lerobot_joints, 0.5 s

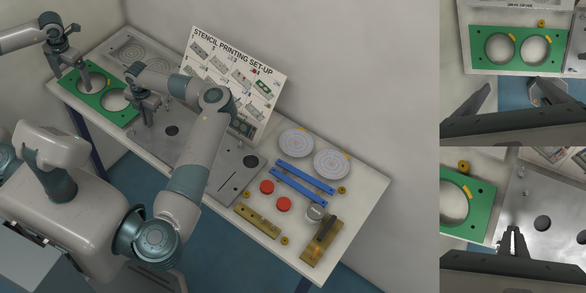R joints 95 -4 -104 84 -83 77 -92, 552 150 47, 0 0 -100, -2 -100 0, 9. L joints 101 70 -92 111 -84 96 -139, 521 439 159, 0 0 -100, 0 -100 0, 128. Torso joints 684. Base. Camera -203 -545 1339, 50 26 -83, 46 -89 0
{"right_j1.pos": 95.3, "right_j2.pos": -4.0, "right_j3.pos": -103.5, "right_j4.pos": 83.7, "right_j5.pos": -83.3, "right_j6.pos": 76.8, "right_j7.pos": -92.5, "right_grip.pos": 7, "left_j1.pos": 101.0, "left_j2.pos": 70.3, "left_j3.pos": -92.5, "left_j4.pos": 111.0, "left_j5.pos": -83.8, "left_j6.pos": 96.0, "left_j7.pos": -139.0, "left_grip.pos": 100, "t1.pos": 684.0, "forward.pos": 0.0, "left.pos": 0.0, "turn_left.pos": 0.0}

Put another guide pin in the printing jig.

{"right_j1.pos": 95.4, "right_j2.pos": -4.0, "right_j3.pos": -103.6, "right_j4.pos": 84.0, "right_j5.pos": -83.5, "right_j6.pos": 76.7, "right_j7.pos": -92.2, "right_grip.pos": 22, "left_j1.pos": 101.0, "left_j2.pos": 70.3, "left_j3.pos": -92.5, "left_j4.pos": 111.0, "left_j5.pos": -83.8, "left_j6.pos": 96.0, "left_j7.pos": -139.0, "left_grip.pos": 100, "t1.pos": 684.1, "forward.pos": 0.0, "left.pos": -0.1, "turn_left.pos": 0.0}
